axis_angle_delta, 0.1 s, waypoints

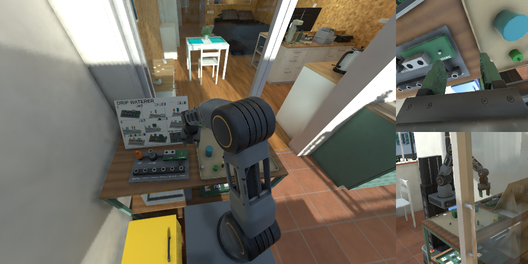R 466 136 124, 1 1 -100, -24 -97 -1, 57. Base. Head -7 47. Camera 19 157 693, 68 -8 -73, -12 -99 0

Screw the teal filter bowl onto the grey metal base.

position: -0.4 -7.6 -1.4; rotation: -0.04 0.01 1.00 14.0
base: 0.0 0.0 0.0
head: 0.3 0.0
